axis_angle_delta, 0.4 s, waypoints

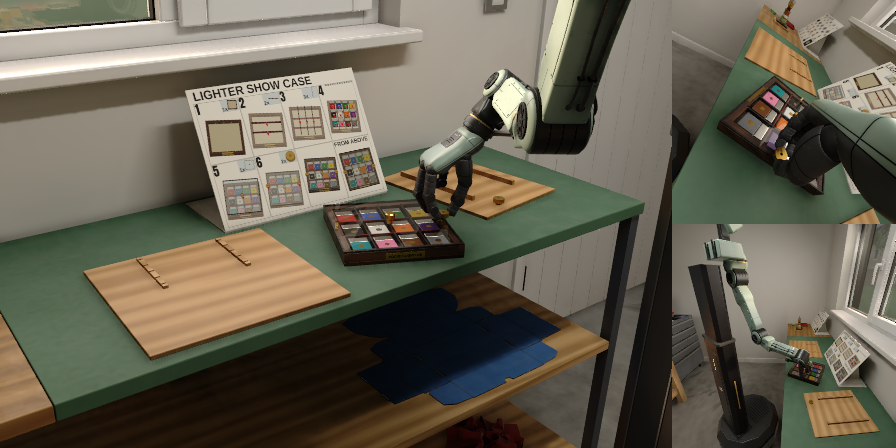R 229 -458 52, -1 0 -100, 95 30 -1, 15, tips 18 39 148, 30 74 150, 7 72 149, -13 48 75. Base. Camera 339 965 629, 7 -91 -40, -100 -8 1

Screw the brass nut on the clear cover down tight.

position: 0.1 0.1 0.0; rotation: -0.02 -0.01 -1.00 39.5; gripper: 0.0; thumb: 0.4 1.7 -0.5; index: -0.1 -0.9 -0.3; middle: 0.1 -0.6 -0.2; ring: 0.0 0.1 -0.5
base: 0.0 0.0 0.0
